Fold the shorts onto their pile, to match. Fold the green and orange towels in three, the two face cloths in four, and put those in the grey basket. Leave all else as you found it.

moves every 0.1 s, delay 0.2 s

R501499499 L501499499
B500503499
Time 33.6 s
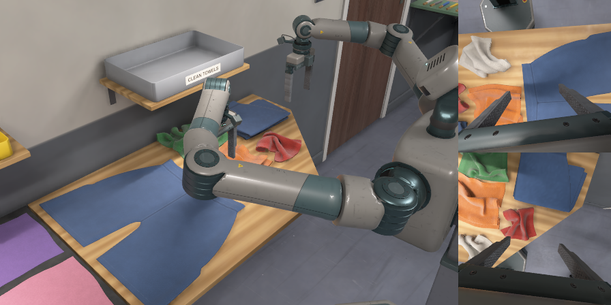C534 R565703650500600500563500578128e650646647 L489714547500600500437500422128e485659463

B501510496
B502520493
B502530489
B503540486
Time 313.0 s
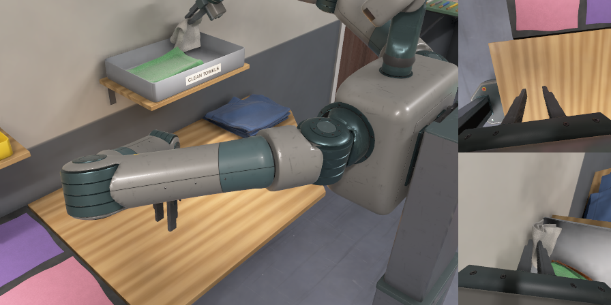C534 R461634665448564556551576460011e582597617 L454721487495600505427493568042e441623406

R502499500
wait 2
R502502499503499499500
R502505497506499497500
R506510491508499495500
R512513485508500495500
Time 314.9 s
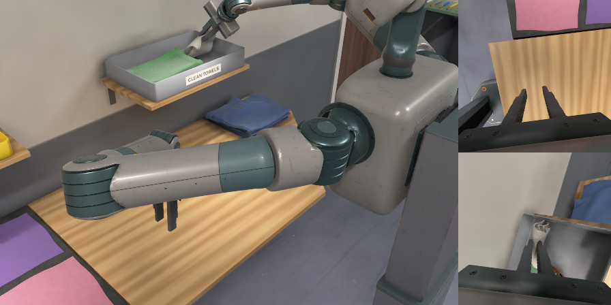C534 R474645652453566559558573464011e591596621 L454721487495600505427493568042e441623406

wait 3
R505501497498500499500
R509504494496501498500
R515509490493501497500
R518514487492501497500
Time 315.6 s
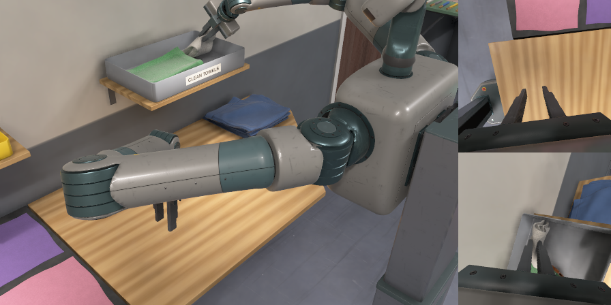C534 R475645652454567558558573463011e591596621 L454721487495600505427493568042e441624406

R520518486489501495500
R520520487487501494500
R518522489484502492500
R517524490483502491500
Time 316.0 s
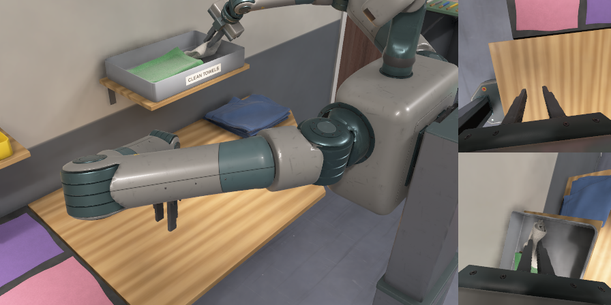C534 R480650647457574552560566455011e594597622 L454721487495600505427493568042e441624406

R515524492483501489500
R513522493483501489500
R511517495485501490500
R509514496488501491500
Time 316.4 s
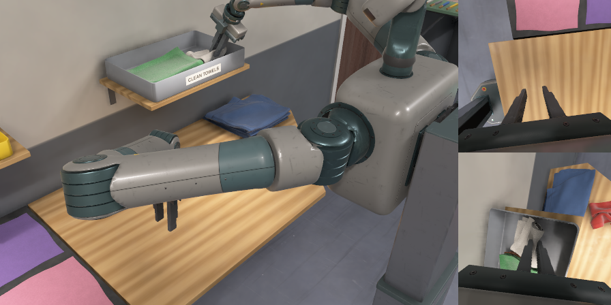C534 R485658644467587537565550443011e594599623 L454721487495600505427493568042e441624406

R506509497491500494500
R504506498494500496500
R503503498496500498500
hold
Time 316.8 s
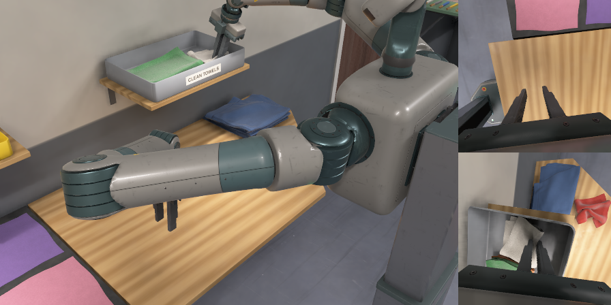C534 R487663643475594524569535436011e590602622 L454721487495600505427493568042e441623406

hold
R502500500
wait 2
R501499500500500499515
R501499501499500498523
R501497501
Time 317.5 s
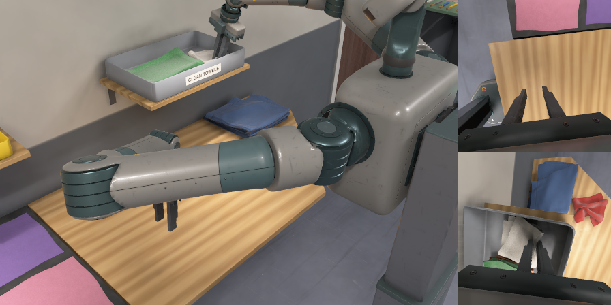C534 R488664642476595522569532435011e589602622 L454721487495600505427493568042e441624406

R501494501
R503488499500500501500
R504481497501500502504
R507472495502500503500
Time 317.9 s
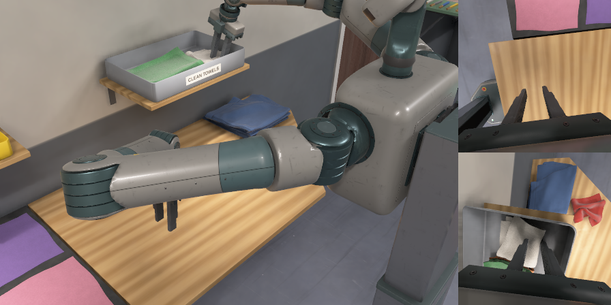C534 R487663643478595521569530435034e588602621 L454721487495600505427493568042e441624406

R509464494503500504503e510480499
R511458492504500504500
R513454489504500504500
R519454485503500504500
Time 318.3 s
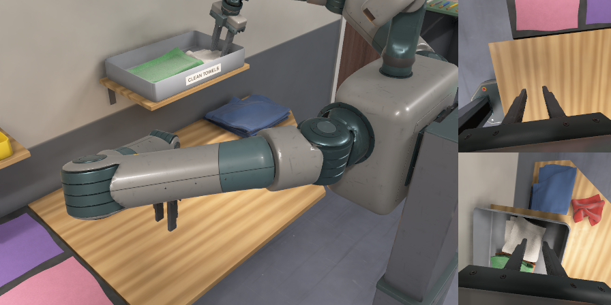C534 R489656642475594523569534436041e591598621 L454721487495600505427493568042e441623406

R523458482502500503500
R519471485501500502500
hold
hold
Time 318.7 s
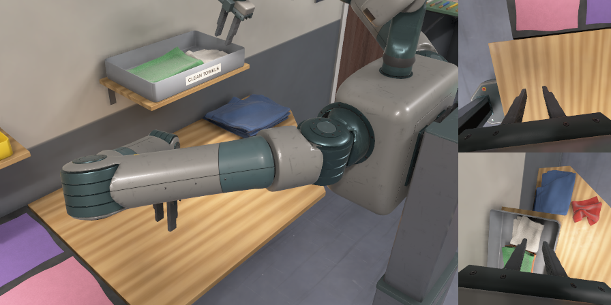C534 R494641637471592527567540437041e598590621 L454721487495600505427493568042e441623406

R501499500
hold
hold
B500496500
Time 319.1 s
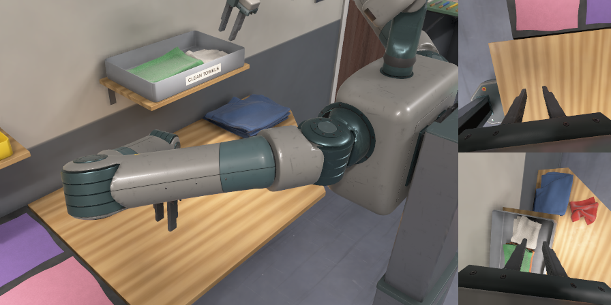C534 R496637635470592527567540437041e601588621 L454721487495600505427493568042e441624406

B501484500
B502467500
B502453501
B502448501
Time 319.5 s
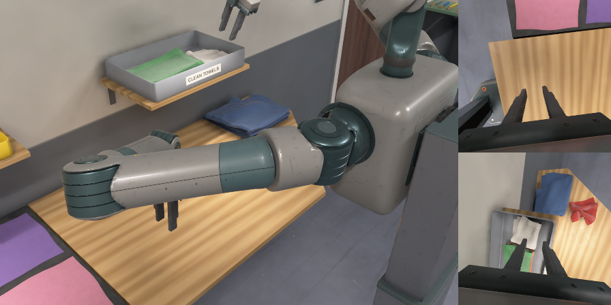C534 R497637635471592528567540437041e602588623 L455721488495600505427493568042e443623408

B502451500
B502462500
B501479500
hold
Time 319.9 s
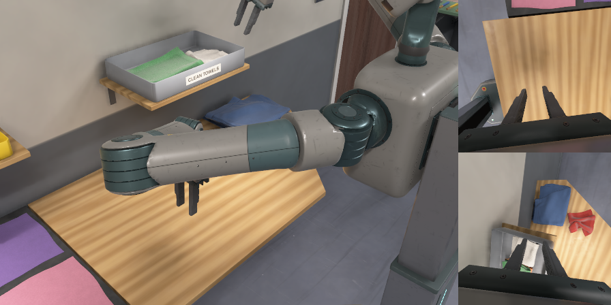C534 R512637653470592527566540437041e615588638 L469720505494600504427493568042e455623423

hold
hold
hold
hold
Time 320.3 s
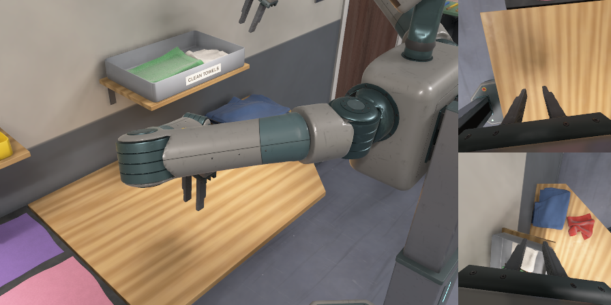C534 R513637655470592527567540437041e618588642 L471721507495600504427493568042e459624426

hold
hold
hold
hold
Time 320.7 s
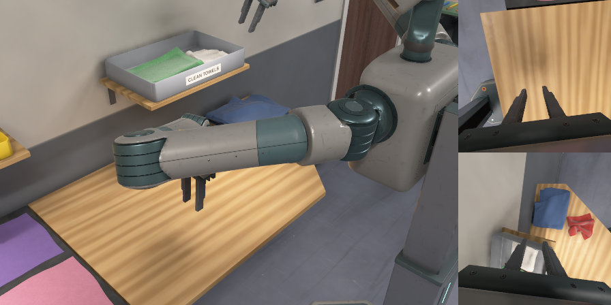C534 R514637656470592527567540437041e618588642 L472721508494600504427493568042e459623427

hold
hold
hold
R511499495499499499500 L507497508500501500500
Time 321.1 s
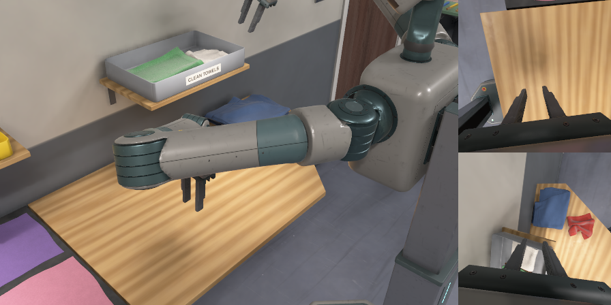C534 R513637655470592527567540437041e618588642 L471721508495600505427493568042e459623427

R520500489 L513496517500503500500
R533500483498498498500 L522494530500505500500
R543502481497497497500 L529494540500506500500
R547503481497496496500 L534494547500507500500e488497560
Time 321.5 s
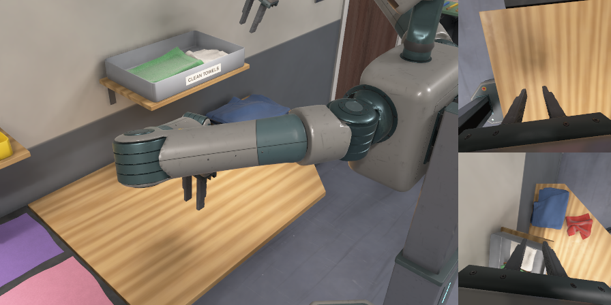C534 R516637654471592526568539438041e620588642 L473720510495600505428493569042e458623429

R548505483497496495500 L536494550500507500500e490496565
R545507486497496495500 L535496550500507500500e493498565
R543508488496496495500 L535497549500508500500e497499567
R541516491496495494500 L534500549500510500500
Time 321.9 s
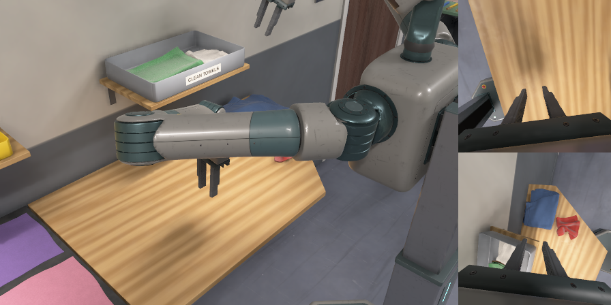C534 R530638647473594523571535439041e631589644 L484719524495600505433493574042e455623447

R541523494495494494500 L534500549500512500500
R540534498495493493500e526517507 L534501547500513499500
R539541501496493494500 L533502546500513499497
R536546502496494494500 L532502545500512499500
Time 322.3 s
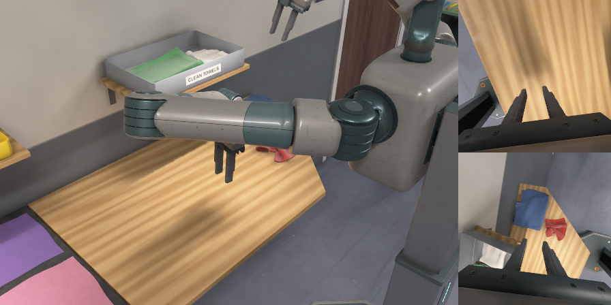C534 R544643644478596518576528442041e642592646 L495718540495600505442494581042e455622470

R533549503496494494500 L531503544500512500500
R530550505496494494500 L531504545500512500500e516506554
R527551507497494494500 L531505546501512500500e519505554
R524549508498494495500 L532506547501513499500
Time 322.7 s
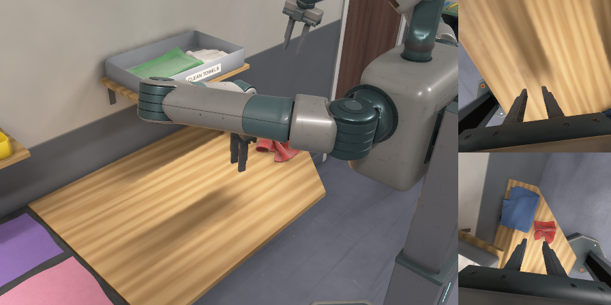C534 R556658644483598511582520447041e651599648 L507719556497600504454495589039e460624490

R521547509498494496500 L532507548501513499500
R520546509499495497500 L531509548500514500500
R518545509499495497500e509521502 L530511549501513500500
R517545509499496497500e507517501 L530513548501513500500
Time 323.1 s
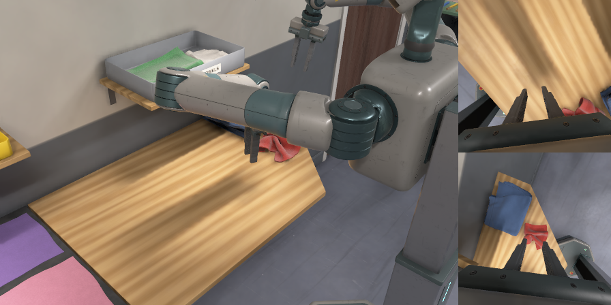C534 R565675647488599506587513453041e657608649 L518722572498600504468495595039e467626508

R515545509499495498500 L530514548501513500500
R515547509499495498500 L529515548501514500500e536515545
R514548509499495498500 L529515548501514500500
R513550509499494497500 L527517545501515500500
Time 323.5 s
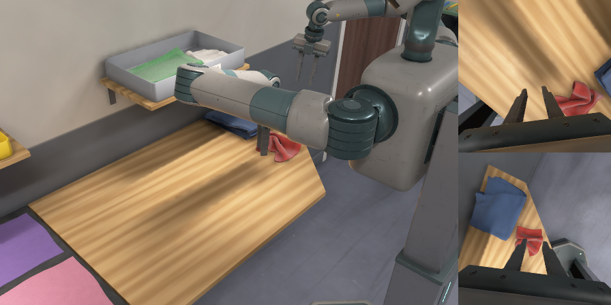C534 R571691651491600504590510457041e661615650 L529726588499600504483495598039e478631523

R512552509499494497500 L525519540501514500500
R510554508500493498500 L522521534501510500500
R509554508500494499500 L519521529
R507548506501495500500 L516519522501502500500
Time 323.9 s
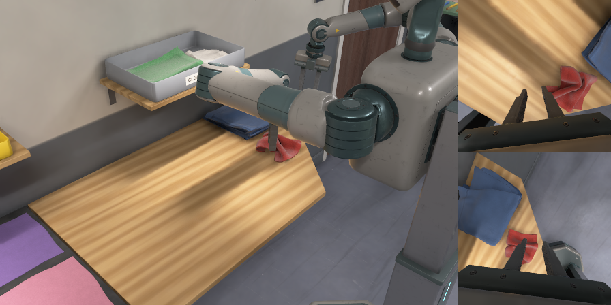C534 R575709654494600502593506463041e662621650 L539732604500600504500496600039e491636536

R506538505501496500500 L512516516
R503527502501496500500 L508512509
R502519500500497500500 L504509505
hold
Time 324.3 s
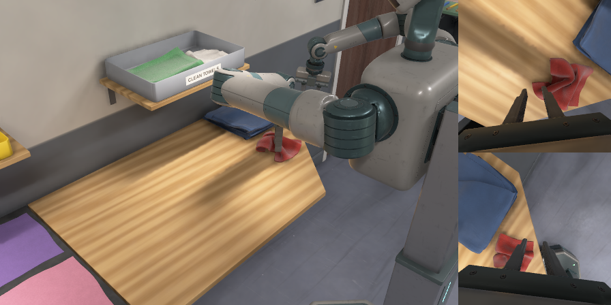C534 R578726657495600501595505469041e661629650 L545739613500600504505496600039e500643543

R501504499 L500502500
hold
hold
hold
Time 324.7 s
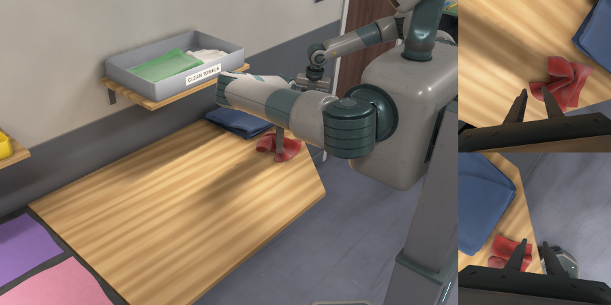C534 R578731657495600501596505472041e660631650 L546742615500600505505495600039e502645544

hold
hold
L500499498
R498498498 L499499497
L499499496
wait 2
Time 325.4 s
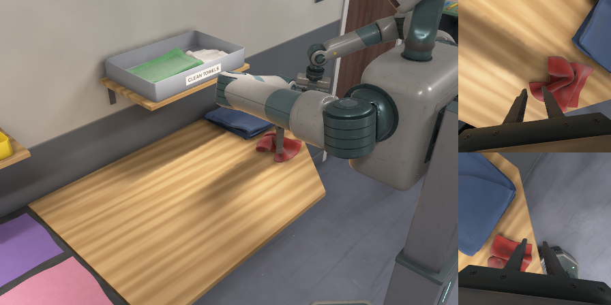C534 R578731657495600501596505472041e660631650 L546742614500600505505495600039e502645544

hold
L502508499e505505502
L503517499e508511503
L503525499e510516503
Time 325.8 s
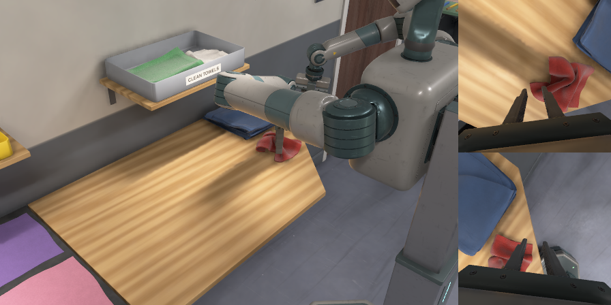C534 R578731657495600501596505472041e660631650 L546742614500600505505495600039e502645543

Re496497501 L502526499
L501523499
L500519498
L499513498
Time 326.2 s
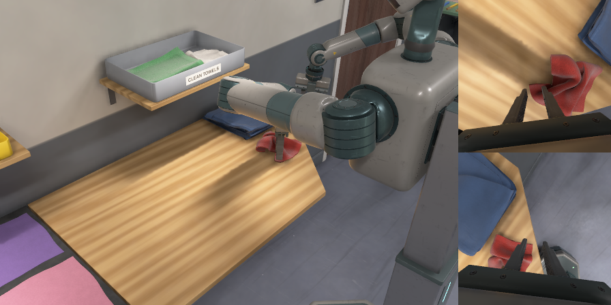C534 R578731657495600501596505472041e660631650 L547750614500600505505495600039e504649544

R500498498 L500510498
L501506499
hold
hold
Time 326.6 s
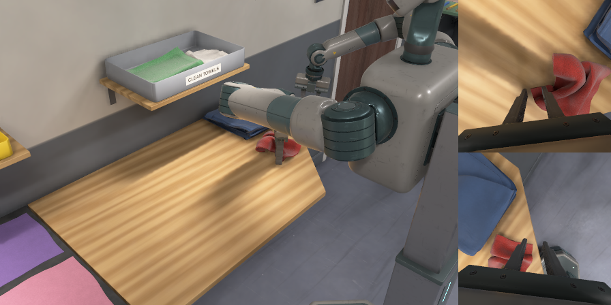C534 R578731657495600501596505472041e660630650 L546755614500600505505495600039e505653544

hold
L501503500500500500493
L501503501500500500487
L500503502
L500503502499500500492
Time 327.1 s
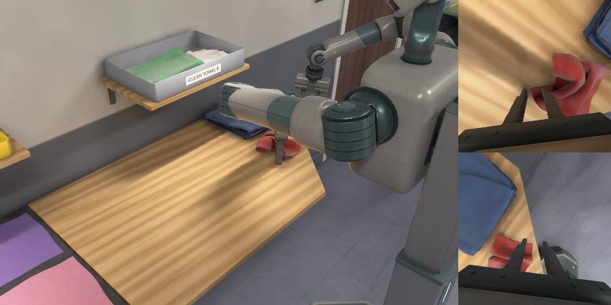C534 R578731657495600501596505472041e660630651 L546755614500600506505494600033e505654544

L500503503
L500503503499500501494
L500503504
L500503503499500501494
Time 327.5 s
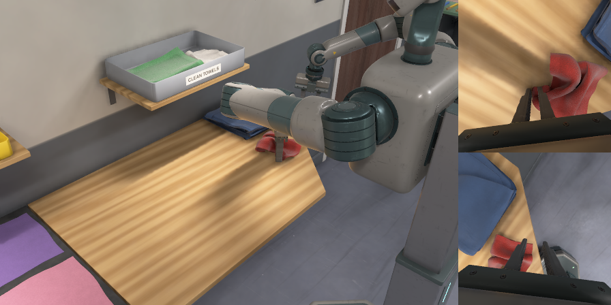C534 R578731657495600501596505472041e660630651 L547755616501600506505494600018e506654544

L500503504500500500494
L500503504
hold
hold
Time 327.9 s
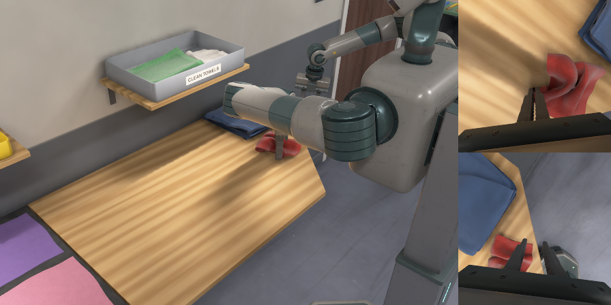C534 R578731657495600501596505472041e660630651 L547755617500600505505495600005e508654545

L500504500500500501490
hold
hold
hold
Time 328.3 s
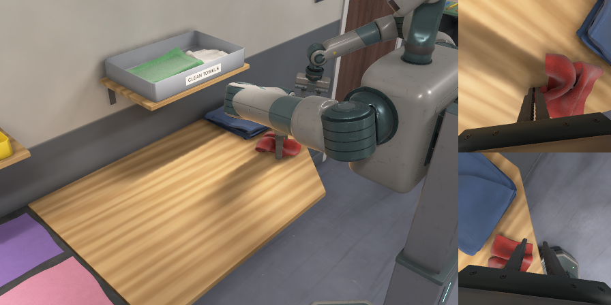C534 R578731657495600501596505472041e659630651 L547755618500600506505494600004e508654546

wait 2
R497503495 L500500497500497500500
R494508491e489500501 L499496496500493500500
R490514485e485505501 L497492492500488500500
R488517482e481507501 L495489489499485500500
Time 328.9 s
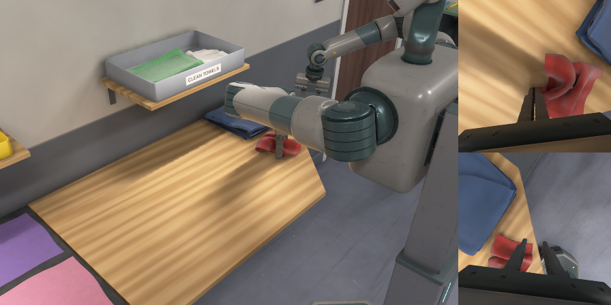C534 R578731657495600501596505472041e659630651 L547754618500600506505494600004e508654546

R489518482 L494489487500482500500
R490515484 L494491487500480500500
R492512488 L493494487500479500500
R493511488 L493496487500479500500
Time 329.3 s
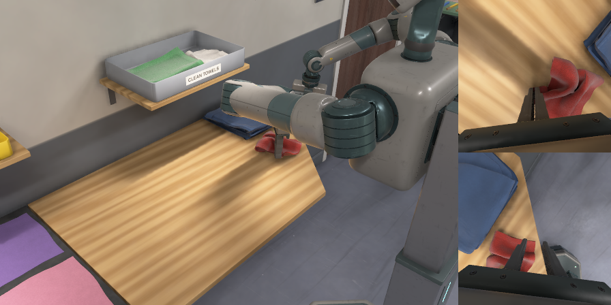C534 R574737652495600501596505472041e654632651 L545752616499600505489495599004e505652544

R493511488 L492497486500479500500
R494511488 L491497484500479500500
R495510490 L491498485499482500500e491498493
R496508492 L493498488499486500500
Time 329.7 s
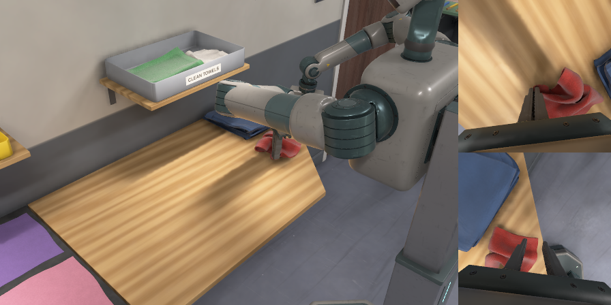C534 R571741648495600501596505472041e650635651 L543751612498600505465494594003e501651542

R497504495 L496499492499491500500
hold
hold
hold
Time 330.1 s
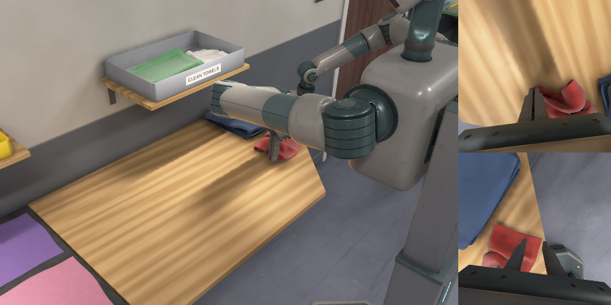C534 R569744646495600501596505472041e648637651 L540750608497600504449495586003e498650540

R501507495500504500500
R502515492500509500500
R503521490500511500500
R503521491501510501500
